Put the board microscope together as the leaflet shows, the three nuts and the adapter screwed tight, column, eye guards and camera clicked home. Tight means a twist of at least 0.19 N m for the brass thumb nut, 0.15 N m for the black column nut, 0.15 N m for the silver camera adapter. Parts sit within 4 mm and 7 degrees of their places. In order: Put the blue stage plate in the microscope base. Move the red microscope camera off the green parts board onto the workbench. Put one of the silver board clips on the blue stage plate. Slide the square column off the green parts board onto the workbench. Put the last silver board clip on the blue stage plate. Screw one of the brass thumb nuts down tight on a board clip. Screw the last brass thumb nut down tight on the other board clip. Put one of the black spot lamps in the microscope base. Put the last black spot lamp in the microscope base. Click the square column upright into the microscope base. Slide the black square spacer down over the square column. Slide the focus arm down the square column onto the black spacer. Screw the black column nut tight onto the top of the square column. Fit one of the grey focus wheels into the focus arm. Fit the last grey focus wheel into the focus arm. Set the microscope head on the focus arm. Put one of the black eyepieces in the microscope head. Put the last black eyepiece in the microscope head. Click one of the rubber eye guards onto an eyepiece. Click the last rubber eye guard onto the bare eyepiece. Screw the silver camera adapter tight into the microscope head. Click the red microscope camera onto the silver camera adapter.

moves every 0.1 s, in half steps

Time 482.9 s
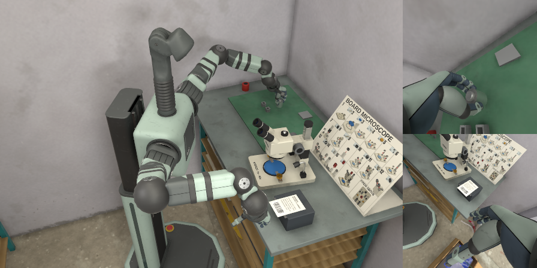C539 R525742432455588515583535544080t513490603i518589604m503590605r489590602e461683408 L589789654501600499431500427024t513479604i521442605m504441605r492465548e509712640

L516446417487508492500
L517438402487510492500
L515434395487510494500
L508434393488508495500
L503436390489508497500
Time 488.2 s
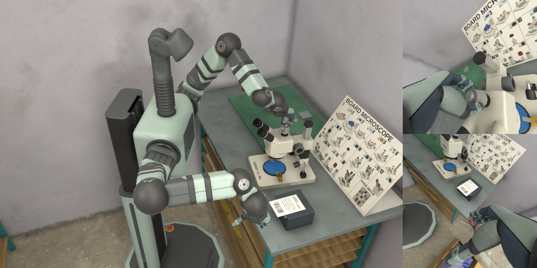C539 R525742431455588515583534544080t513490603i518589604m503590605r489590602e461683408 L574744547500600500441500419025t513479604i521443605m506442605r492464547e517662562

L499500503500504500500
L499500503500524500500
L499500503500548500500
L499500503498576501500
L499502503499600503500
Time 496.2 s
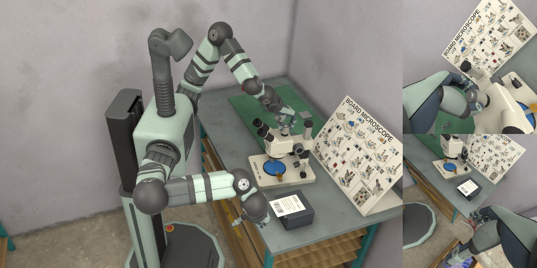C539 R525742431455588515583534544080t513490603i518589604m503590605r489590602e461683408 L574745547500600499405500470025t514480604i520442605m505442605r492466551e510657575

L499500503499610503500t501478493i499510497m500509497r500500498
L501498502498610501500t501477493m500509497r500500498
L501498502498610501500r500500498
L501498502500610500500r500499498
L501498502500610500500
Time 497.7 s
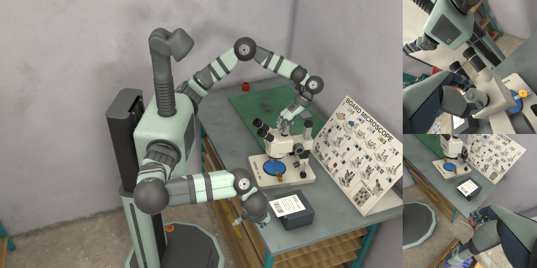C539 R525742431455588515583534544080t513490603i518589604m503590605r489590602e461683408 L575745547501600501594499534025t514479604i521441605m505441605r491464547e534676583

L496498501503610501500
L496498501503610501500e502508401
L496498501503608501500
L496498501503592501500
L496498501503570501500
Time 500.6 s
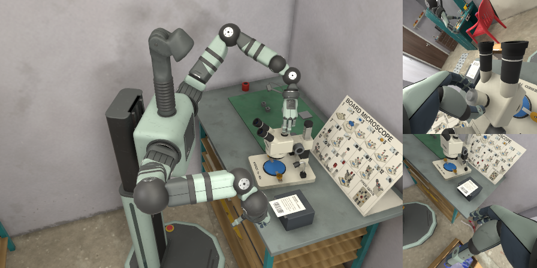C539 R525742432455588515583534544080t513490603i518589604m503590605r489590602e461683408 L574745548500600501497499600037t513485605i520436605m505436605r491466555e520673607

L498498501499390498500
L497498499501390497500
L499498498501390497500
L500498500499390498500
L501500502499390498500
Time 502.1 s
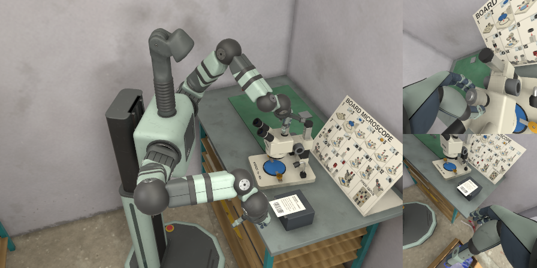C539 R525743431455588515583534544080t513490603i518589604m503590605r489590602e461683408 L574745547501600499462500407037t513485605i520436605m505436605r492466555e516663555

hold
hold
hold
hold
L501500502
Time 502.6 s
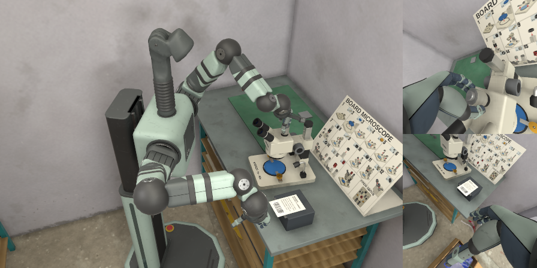C539 R525743431455588515583534544080t513490603i518589604m503590605r489590602e461683408 L574745547500600500462500408037t513485605i520436605m505436605r492466555e516663554

L501500502
L501500502
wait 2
L497498503t500498500i500502500m501502500
L496498506499502498500t500495500i500506500m501505500
Lt500495500
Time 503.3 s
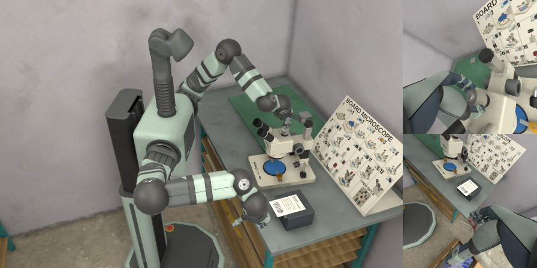C539 R525743431455588515583534544080t513490603i518589604m503590605r489590602e461683408 L574745547501600499461500408033t513483605i520438606m505438605r492466555e516663555

Lt500495500i500506500m500505500
L497500503500502500500t500500499i500506500m500505500
Lt500499500i500502500m500501500
L496500501500502500500t500490498i499505499m499503499r500500499
L498500501500506500500t501481495i498508497m499507497r500500497
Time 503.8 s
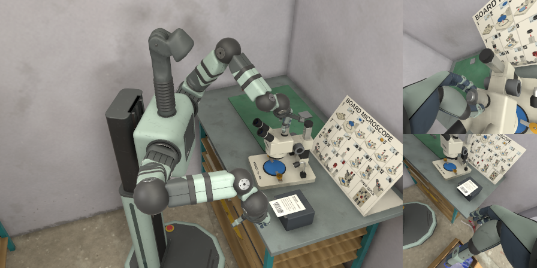C539 R525742431455588515583534544080t513490603i518589604m503590605r489590602e461683408 L574745548501600499460500408028t513483605i521442606m506442606r492466555e516663555

L498500501500524500500t502475492i498512496m499510496
L497498503500548500500t502477493
L497498505500576500500i499513496m500511496r500500498
L499498504500598500500t501478493r500500498
L499498504498606501500r500500498
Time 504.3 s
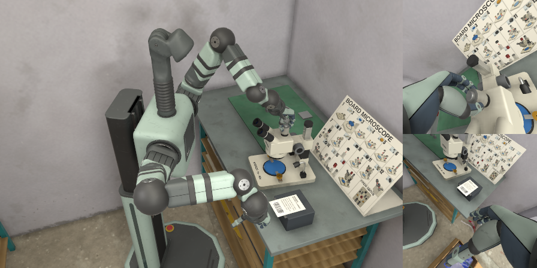C539 R525743431455588515583534544080t513490603i518589604m503590605r489590602e461683408 L574745547501600500418500443025t513480604i521443605m505443605r492466551e511657568

L499498503498608501500e490498627
L499498503500608500500r500500498
L499498503500608500500
L497498503500608500500
L497498503501608502500r500499498
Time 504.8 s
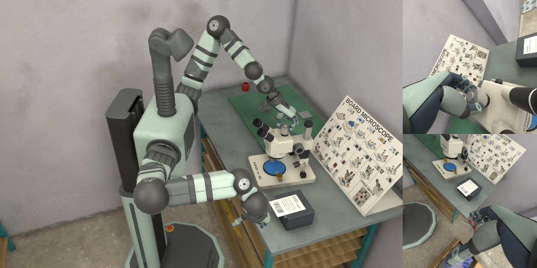C539 R525743431455588515583534544080t513490603i518589604m503590605r489590602e461683408 L574745547500600500408500540024t513480604i521443605m505442605r492466549e509662602

L498498501501610502500
L498498501500610500500
L496498501498610501500
L496498501500610500500r500499499
L498498501500610500500
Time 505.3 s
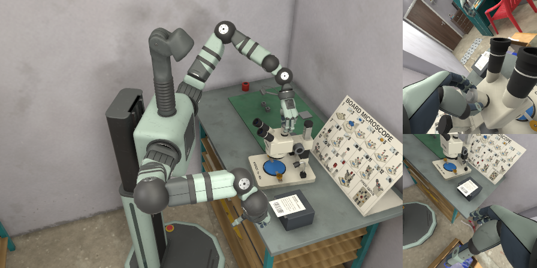C539 R525742432455588515583535544080t513490603i518589604m503590605r489590602e461683408 L574745548500600500487500599024t513480604i521443605m505442605r492465547e517672609

L496498501501608502500
L496498501501608502500
L496498501500608500500
L496498501500608500500
L497498503501608502500
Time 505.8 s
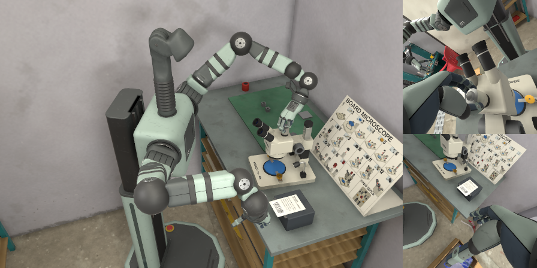C539 R525742431455588515583535544080t513490603i518589604m503590605r489590602e461683408 L574745547501600501578499563024t513480604i521443605m505442605r492464547e531675589

L497498503501608502500
L497498503500608500500
L497498503500608500500e502504403
L497498503501604502500
L499498503501590502500
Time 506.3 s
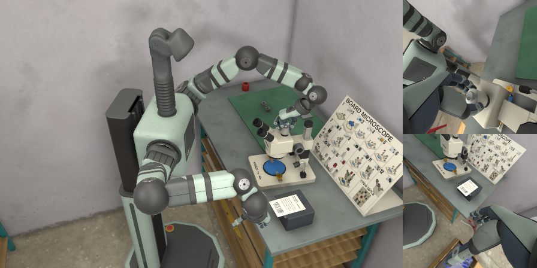C539 R525742431455588515583534544080t513490603i518589604m503590605r489590602e461683408 L574745547501600501597499476024t513480604i521443605m505442605r492464547e534677564

L499498503500568500500
L497498503500538500500
hold
hold
hold
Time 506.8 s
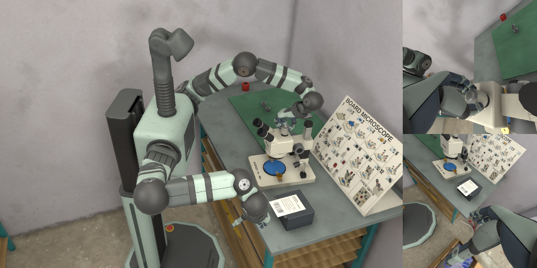C539 R525743431455588515583534544080t513490603i518589604m503590605r489590602e461683408 L574745547501600501579500438024t513480604i521443605m505442605r492464547e531677555

hold
hold
hold
L495496504
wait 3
L497498503500498500500t500483495i498510497m500508497
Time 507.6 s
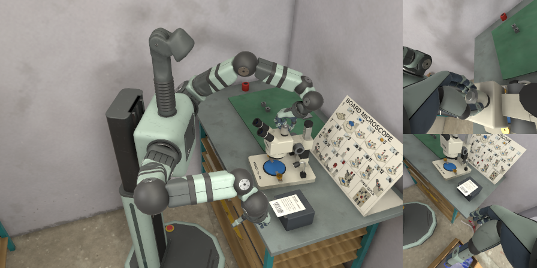C539 R525743431455588515583534544080t513490603i518589604m503590605r489590602e461683408 L574745547501600501579500439024t513480604i521443605m505443605r492464547e531676555

L497498503500492500500t500494499i499503499m500503499
L497496503500476500500t500501500i500499500m500499500
L497498503499458498500
L497498503499430498500t501500500i500499500m500499500
L497498503500404500500t501500500i500499500m500499500
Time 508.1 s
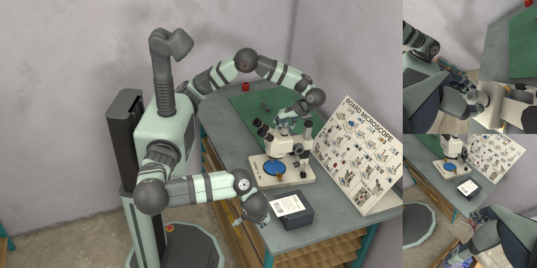C539 R525743431455588515583534544080t513490603i518589604m503590605r489590602e461683408 L574745547502600501595499468029t512482605i521441605m505441605r492464547e533676564

L497500505498392501500t501502500i500497500m500497500
L497500505497390499500t501504500i500495500m500495500r500501502
L497498503499390498500i499496500m500496500r500502505
L496498501499390498500t500502500r500502505
L498498501499392498500r500501505
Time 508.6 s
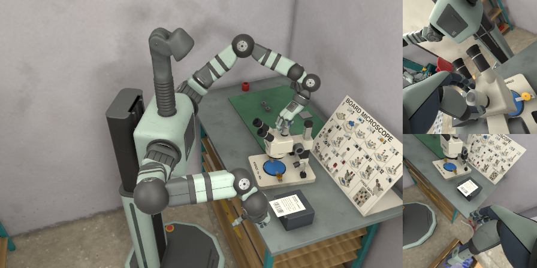C539 R525742431455588515583534544080t513490603i518589604m503590605r489590602e461683408 L574745548501600501576498565037t513486605i520436605m505436605r492466551e531675590

L499498503499392498500t500499500r500500504e456494592
L499498503499390498500r500500503
L499498503499390498500r500500502
L498498501499390498500
L498498501500390500500
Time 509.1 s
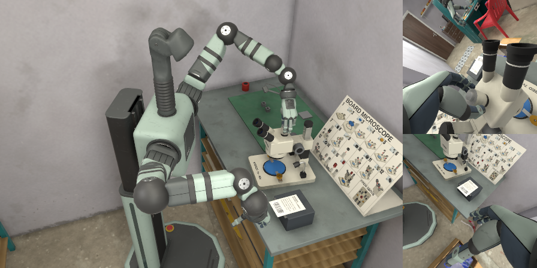C539 R525742432455588515583535544080t513490603i518589604m503590605r489590602e461683408 L574745548500600501483499598036t513485605i520436605m505436605r492466555e517672611

L500498500500390500500
L500500500499390498500
L500500500499390498500
L500498500499390498500
L498498501499390498500
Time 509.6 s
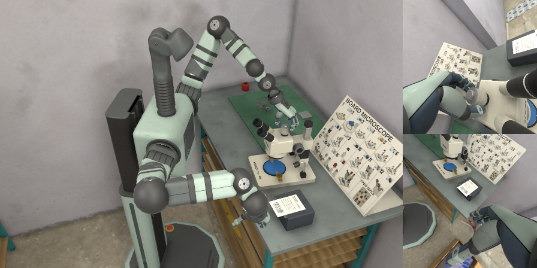C539 R525742432455588515583535544080t513490603i518589604m503590605r489590602e461683408 L574745548499600500406499535036t513485605i520436605m505436605r492466555e509662601

L497498499500390500500
L499498498500388500500e513482364
L500500500499388498500
L499500503499390498500
L499500503500392500500
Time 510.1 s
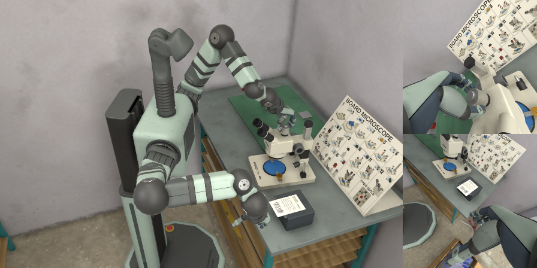C539 R525743431455588515583534544080t513490603i518589604m503590605r489590602e461683408 L574745548500600499422500437036t513485605i520436605m505436605r492466555e512658567

L496500501500408500500
L496500501499430498500
L497500503500460500500
hold
hold
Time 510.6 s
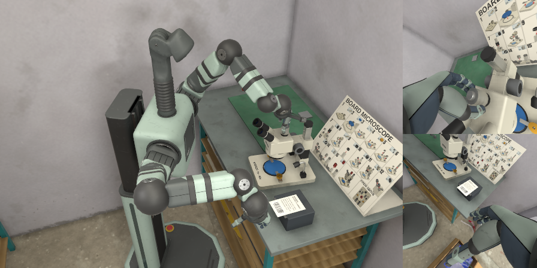C539 R525743431455588515583534544080t513490603i518589604m503590605r489590602e461683408 L574745548500600499466500406036t513485605i520436605m505436605r492466555e517664554

hold
L501500502499502498500t500498500i500502500m500502500
L503500501t500495500i500505500m500505500
L501500502499502498500i500505500
Lt499495500i500505500m500505500
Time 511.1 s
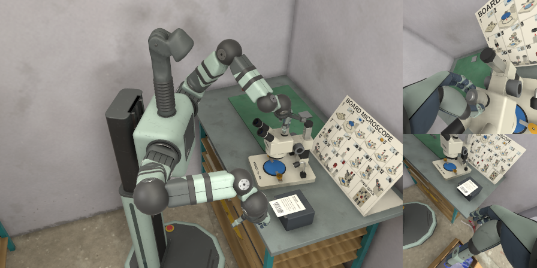C539 R525743431455588515583534544080t513490603i518589604m503590605r489590602e461683408 L574745547501600499464500407029t513482605i520440605m505440605r492466555e517664554

L499498503500502500500t499498500i500505500m500505500
L499498503500504500500t500495499i499502499m500502499
Lt501486496i499506498m500505497r500500498
L497500503500506500500t502478493i499509497m500509496
L499500503500524500500t502478493i499511497m500510496r500500497
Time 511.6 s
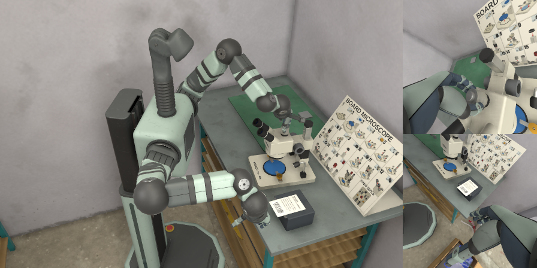C539 R525743431455588515583534544080t513490603i518589604m503590605r489590602e461683408 L574745547501600499461500408025t513480604i520442605m505442605r492466554e516663555

L499498504500546500500t502478493i499512497m500511497
L499498504500574500500r500500498
L499498504500598500500m500510497r500500498
L499498504498608501500r500500498
L499498504498608501500e488496626
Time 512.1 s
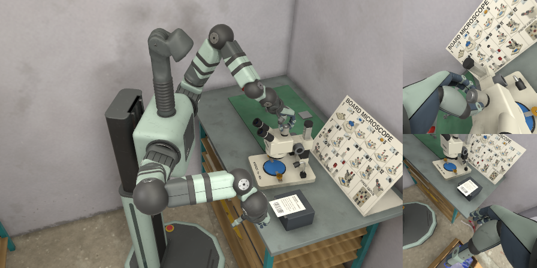C539 R525742431455588515583534544080t513490603i518589604m503590605r489590602e461683408 L574745548500600499409500458025t514480604i521443605m505442605r492466551e510657574

L499498503500608500500r500500498
L499498503500608500500
L499498503500610500500
L499498503498610501500i498511497r500499499
L498498501498608501500
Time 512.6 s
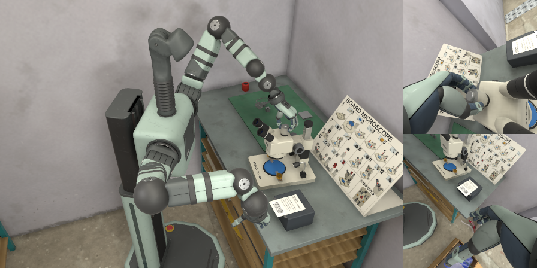C539 R525742431455588515583534544080t513490603i518589604m503590605r489590602e461683408 L574745548500600499416500555025t514480604i521442605m505442605r492466549e510665607

L498498501500610500500
L498498501500610500500
L498498501500610500500t500478493r500499499
L498498501500610500500
L498498501500608500500
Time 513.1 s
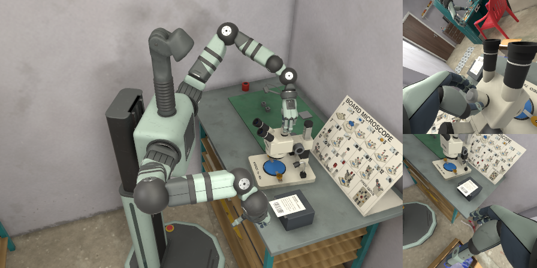C539 R525742431455588515583534544080t513490603i518589604m503590605r489590602e461683408 L574745548500600500504500600025t514479604i520442605m505442605r492465547e520673608

L498498501500608500500
L498498501500608500500
L498498501502608499500
L496498501502608499500
L496498501503608501500
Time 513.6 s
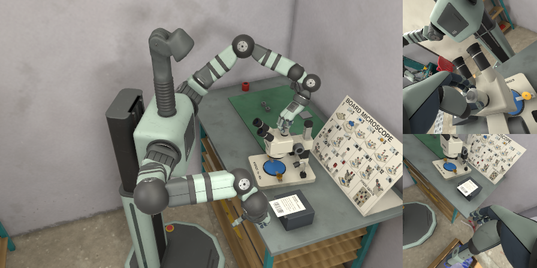C539 R525743431455588515583534544080t513490603i518589604m503590605r489590602e461683408 L574745548501600501587499549024t516479604i520442605m505442605r492464547e533676585

L496498501503608501500t497479493
L497500503500610500500e504506400
L497500505500606500500t493480493
L499498504500590500500
L498498501500572500500t491481493i499509498m501511496
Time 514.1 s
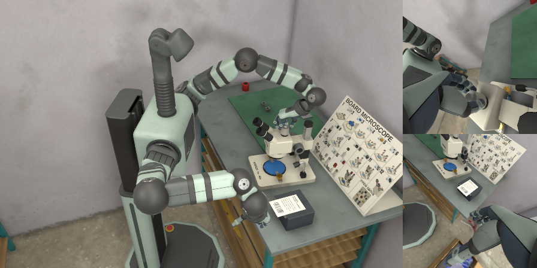C539 R525742432455588515583534544080t513490603i518589604m503590605r489590602e461683408 L575745548501600501590499457020t519476604i520446604m504442605r492464547e533677561

L497498497500540500500
L494498494500514500500t490483494i500503499m500512495
hold
hold
L494500496499496498500t496489497i499501500m500509497
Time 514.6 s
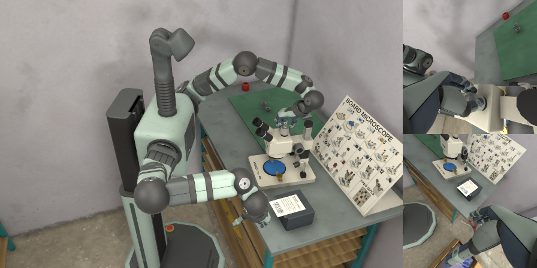C539 R525742432455588515583535544080t513490603i518589604m503590605r489590602e461683408 L575745549501600501581500441016t518474603i520449604m505442605r492464547e531677556

L494500496499494498500t497496499i500501500m500503499
L494500496499498498500t500501500i500499500m501500500
L494500496500502500500m500499500
Lt499501500i500499500
Li500499500m500499500
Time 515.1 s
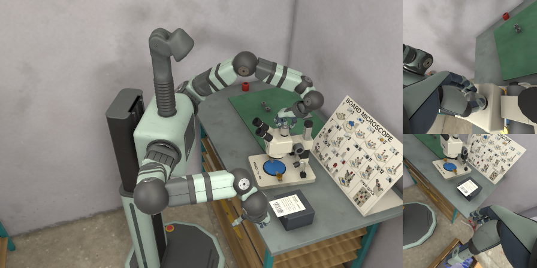C539 R525742431455588515583534544080t513490603i518589604m503590605r489590602e461683408 L575745548501600502580500441021t520477604i520447604m505440605r492464547e531677556

Lt498502500i500498500m500497500
Lt496508500i500492500m500494499r500501502
Lt493509500i499490500r500501504
Lt493506500i499493501m499500500r500501504
L499500504500500500500t496504501i499495501m500499501r500501505
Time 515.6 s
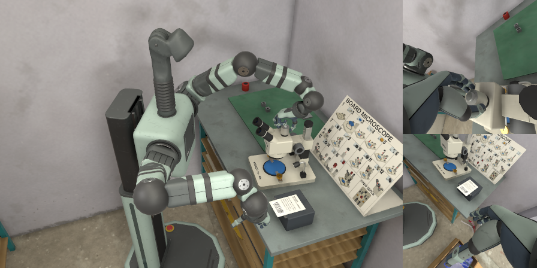C539 R525743431455588515583534544080t513490603i518589604m503590605r489590602e461683408 L574745547501600501581500441036t514485604i520437605m505435605r492465551e531677555

L500498506500502500500t499504501i500496501m500497501r500501504
L500498506m501497500
Lr500500502
hold
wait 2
L499496503
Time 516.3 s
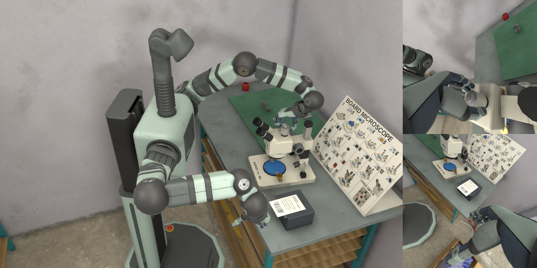C539 R525743431455588515583534544080t513490603i518589604m503590605r489590602e461683408 L575745548501600501580500440043t513489605i520433606m506433605r492466555e531677556

L499486503
L497476503
L496472501
L496474501
L499486503
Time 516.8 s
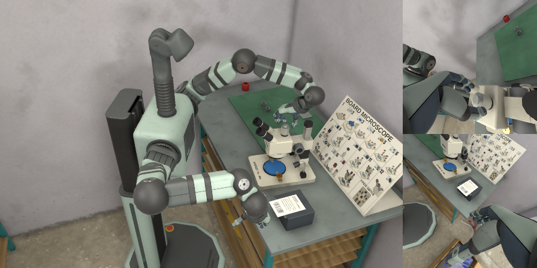C539 R525742431455588515583534544080t513490603i518589604m503590605r489590602e461683408 L575740548501600501580500440043t513489605i520433606m506433605r492466555e530675558

hold
hold
hold
hold
L497500505
L499502515503488495500t500503500i500496500m500497500
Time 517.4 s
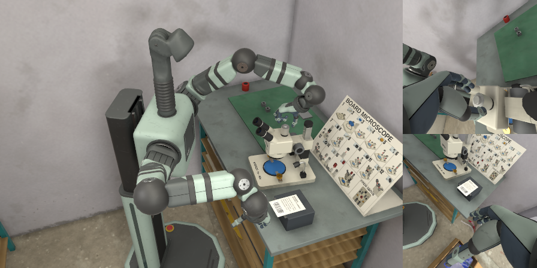C539 R525743431455588515583534544080t513490603i518589604m503590605r489590602e461683408 L575739548501600501580500440043t513489605i520433606m506433605r492466555e530675558

L501506529503470491500t500505500i500495500m500495500
L503512547505448484500
L506518563509430476500
L508520571510422474500
L509520573510418474500
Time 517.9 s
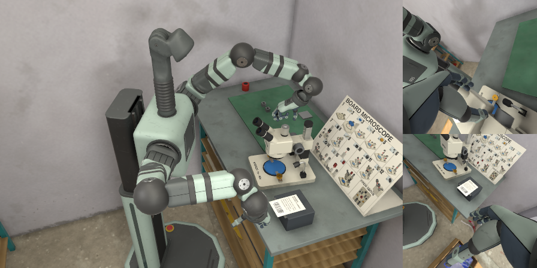C539 R525742431455588515583534544080t513490603i518589604m503590605r489590602e461683408 L577743561515598512598487487053t513493605i520428606m506428605r492466555e529672564

L508520577511414475500
L507522580512414477500
L505524582511414482500
L506526584512414484500
L504526585512414486500
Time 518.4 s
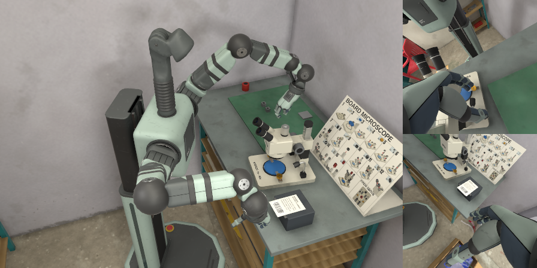C539 R525742431455588515583534544080t513490603i518589604m503590605r489590602e461683408 L579749584513592536573467560053t513493605i520428606m506428605r492466555e528669577

L503524581511412488500
L503524581509412489500
L503524581509412489500e492510568
L502524584512412490500e489512564
L500524586512412490500e492514559
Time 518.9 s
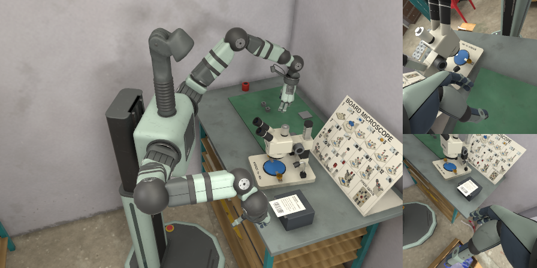C539 R525742431455588515583534544080t513490603i518589604m503590605r489590602e461683408 L580756606486588545502455589053t513493605i520428606m506428605r492466555e526671595

L500526590511412488500
L497526595509414489500
L492528599509414489500
L487530603509412489500
L482530602508412487500
